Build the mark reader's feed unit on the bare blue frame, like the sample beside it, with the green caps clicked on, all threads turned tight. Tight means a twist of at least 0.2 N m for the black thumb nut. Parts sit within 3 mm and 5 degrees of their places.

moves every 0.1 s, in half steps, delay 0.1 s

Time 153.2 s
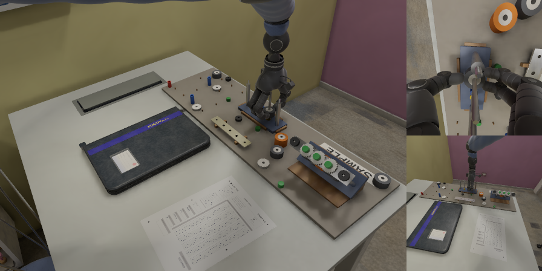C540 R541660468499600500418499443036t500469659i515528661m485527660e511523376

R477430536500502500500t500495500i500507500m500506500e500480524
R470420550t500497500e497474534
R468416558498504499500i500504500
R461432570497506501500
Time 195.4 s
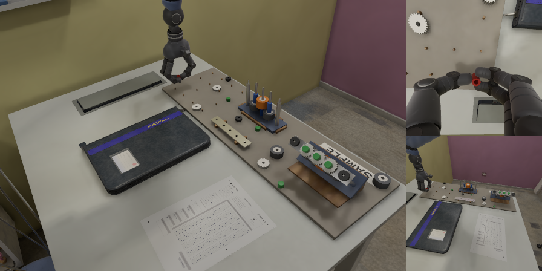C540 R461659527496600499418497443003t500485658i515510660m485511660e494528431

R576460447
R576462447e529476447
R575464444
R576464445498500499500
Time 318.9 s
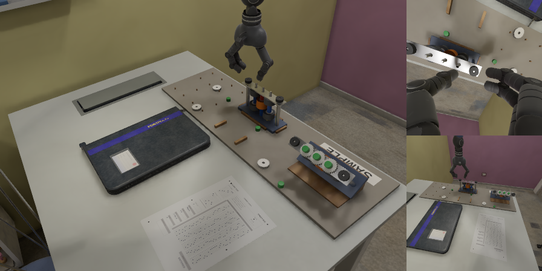C540 R524635491498600501414497550047t500458669i515528660m485528660e510521387

R498500499501436498500t500509493i500496500m500496500
R498498499500434500500t500508497
R498500499500434500500t500506499m500499500
R498500499500434500500t500505500
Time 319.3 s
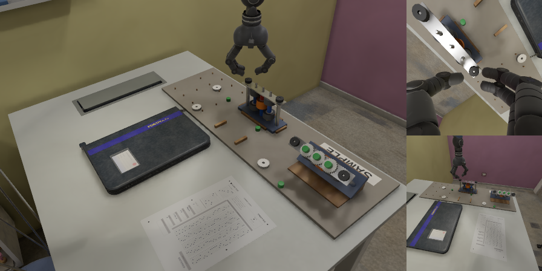C540 R524635491497600500400497502031t500470659i515523660m485523660e510519388

R498502499501436498500t500503500
R497500501501436498500t500503499i500498499m500498499
R498500499500434500500t500501500i500499500m500499500e497494516
R498500499500434500500t500502499i500498499m500498499
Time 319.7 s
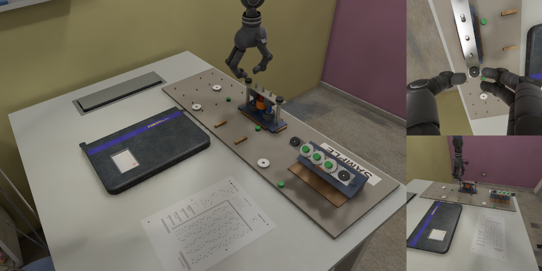C540 R524637492498600500412498453026t500474658i515522660m485522660e509518390

R498500499501436498500t500501500i500501500m500501500
R496500498501434498500t500501500
R496500498500438500500
R498498499500460500500
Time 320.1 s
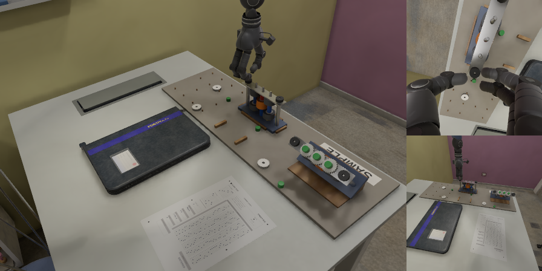C540 R524637492499600499445499416025t500475658i515523660m485523660e509517391

hold
R496496498
hold
R496498498e499512506
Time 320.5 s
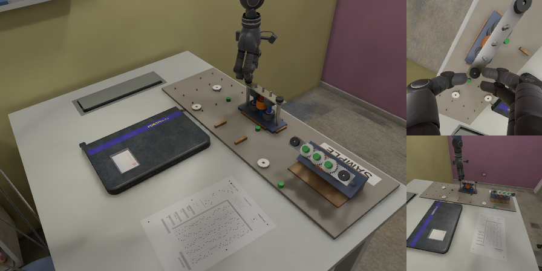C540 R525638492499600499456499410025t500475658i515523660m485523660e509517391

R496506498e499516511
R496514498e499514513
R497518501e498514514
R496520498
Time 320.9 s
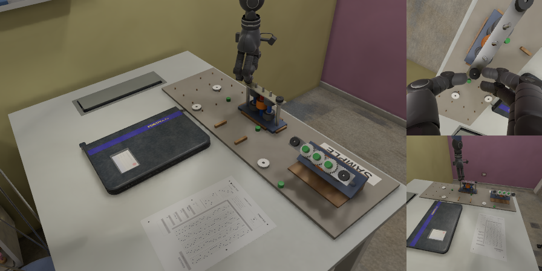C540 R524640492499600499455498411025t500475658i515523660m485523660e509519392

R496514498
R498510499
hold
hold
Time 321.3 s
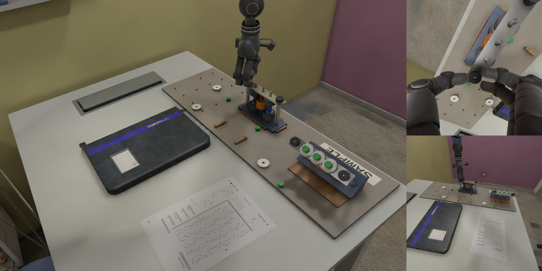C540 R524644492499600499455498411025t500475658i515523660m485523660e509521392

hold
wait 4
Rt500505500i500495500m500496500
hold
Rm500496500
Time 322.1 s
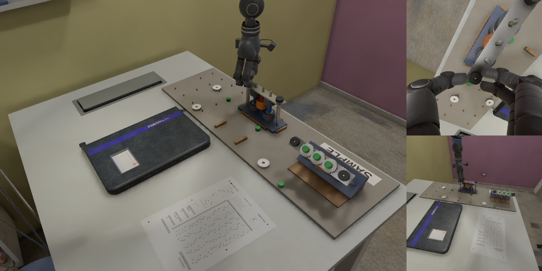C540 R524644492499600499455499411022t500477658i515521660m485522660e509521392

Rt500498500i500495500m500496500
Ri500501500m500496500
Rt500499500i500499500m500501500
Rt500505498i500496498m500497498
Rt500511495i500492496m500493496
R498496499498508499500t500508496i500494497m500494497
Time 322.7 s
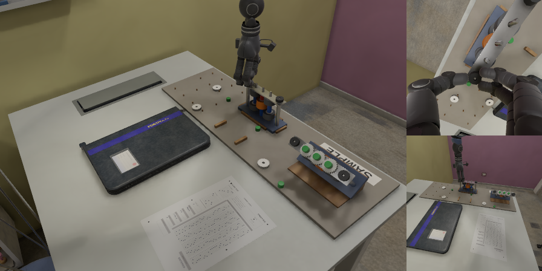C540 R524644492499600499455499411017t500479658i515518660m485518659e509521392

R498494499498522499500t500507497i500494497
R496494498500532500500t500508496i500493497m500493497
R496494498501536498500t500509495i500491496m500492496
R497494496501536498500t500511494i500490495m500491495
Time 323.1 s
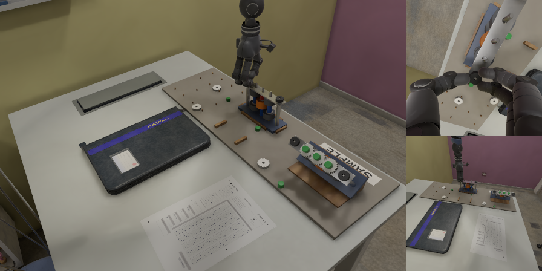C540 R525644492499600499440498420014t500480657i515517659m485517659e509522392

R496494498500536500500t500512494i500490495m500490495
R496494498500538500500t500511494
R496494500500536500500t500511494
R496494500500536500500t500511494m500489495
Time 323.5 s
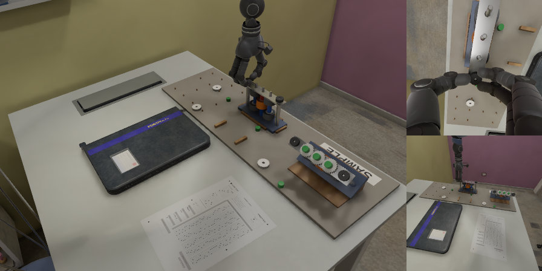C540 R525644492499600499420499440011t500482657i515514659m485517659e509523391

R496494500500536500500e497502507
R496494500500538500500
R496494500500538500500
R496494500500530500500
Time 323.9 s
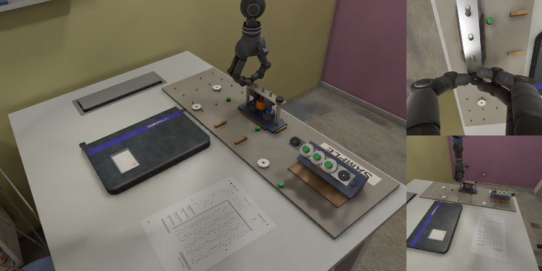C540 R525644491498600499407498464011t500482657i515514659m485517659e509523390

R496494500500516500500
hold
hold
R495494502500516500500
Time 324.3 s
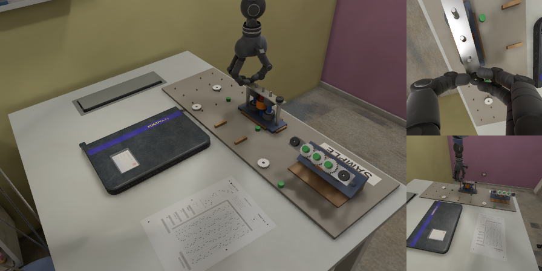C540 R525644491498600500404498473011t500482657i515513659m485517659e509524390

R496494500500530500500
R496494500500522500500
hold
hold
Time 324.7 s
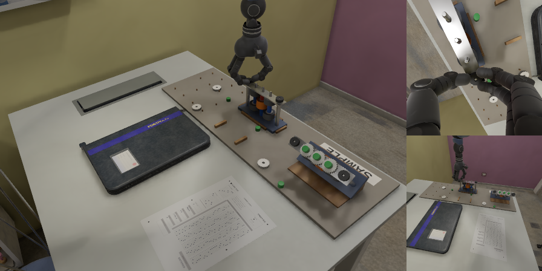C540 R525644491498600500401498486011t500482657i515513659m485517659e509524389

R495494502500518500500m500488493
R495494502500532500500
R495494502500522500500
hold
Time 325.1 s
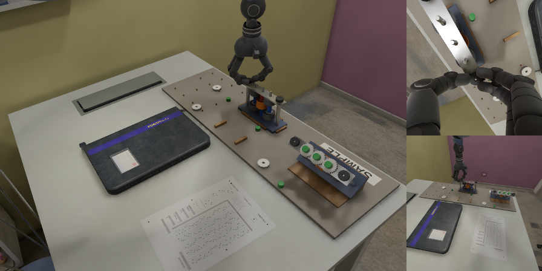C540 R525644491498600501400498499011t500482657i515513659m485518659e509525389

hold
Rt500508496i500495497m500490495
Rt500503499i500498499m500496499
Rt500499500i500501500m500501500
Rt500498500i500503500m500502500
Rt500497500i500504500m500503500
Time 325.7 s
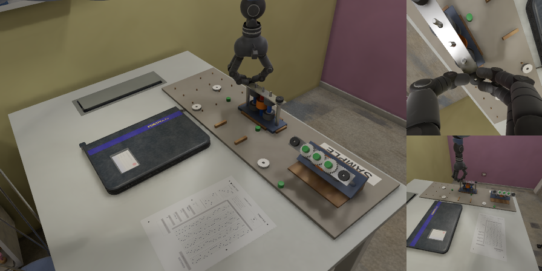C540 R525644491498600501400498500014t500480657i515513659m485519660e509525389

R496496503500502500500t500496500i500505500m500504500
Rm500503500
Ri500503499m500501499
Rt500500499i500502499
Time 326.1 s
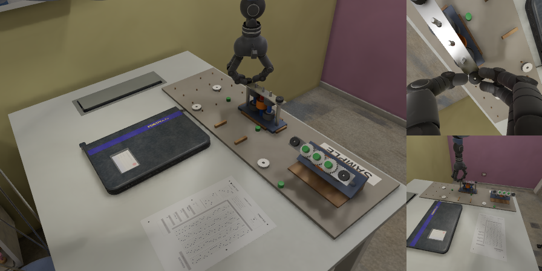C540 R525644492498600501400498501022t500476657i515518660m485522660e509525389

Rt500501500m500499500
R497494496
R497484496
R498476499i500502500
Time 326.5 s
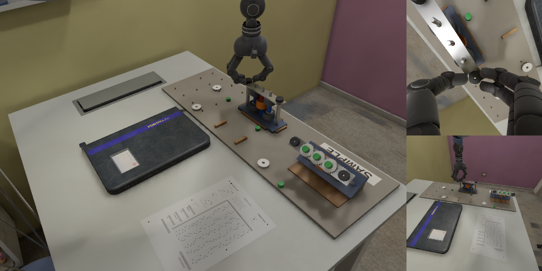C540 R525643491498600501400498501022t500477657i515520659m485522659e509525389

R496468498t500499501i500502501m500501501
R498464495500496500500i500502501
R511472481500476500500i500502501
R524484463500454500500e506490483
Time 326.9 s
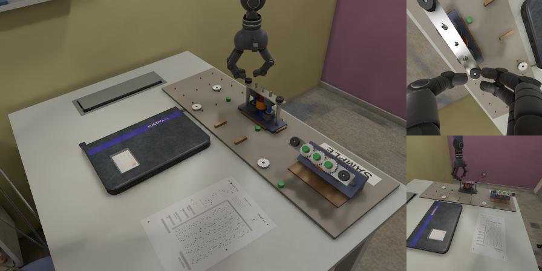C540 R526637490498600501400498493024t500476658i515522659m485522660e510522386

R533492447498442499500e505486471
R540492437498440499500
R543494432500442500500
R546496429500444500500
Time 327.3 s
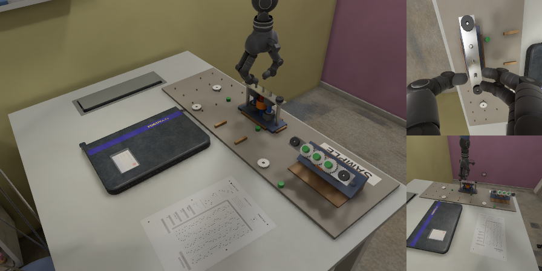C540 R535636477499600499413498451024t500476658i515523660m485522660e512520376

R545496433500442500500
R540498437500442500500
R534500445498444499500
R527502455498446499500
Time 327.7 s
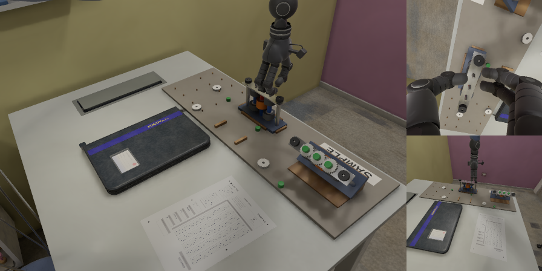C540 R544637463499600499442498418024t500476658i515523660m485522660e512519366

R515500474500466500500
hold
hold
hold
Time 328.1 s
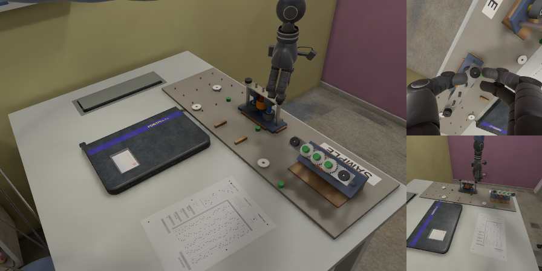C540 R547637460499600499455498411024t500476658i515523660m485522660e512519364

R496506498
R496518498
R496522498
R496520498
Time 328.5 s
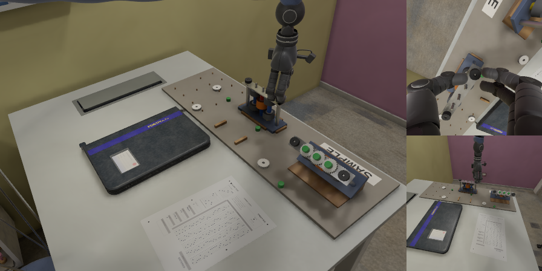C540 R547641460499600498455498411024t500476658i515523660m485522660e512520365

R496514498501500498500
R498508499
R496502498
hold
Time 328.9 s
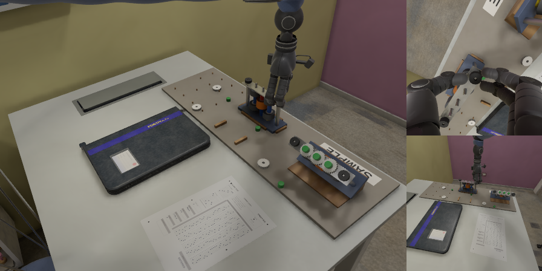C540 R547644460500600499455499411024t500476658i515523660m485522660e512520365

hold
R498496499
Rt500504501i500496501m500496500
Rt500505501m500495500
Ri500495500m500495500
Rt500501500i500495500m500495500
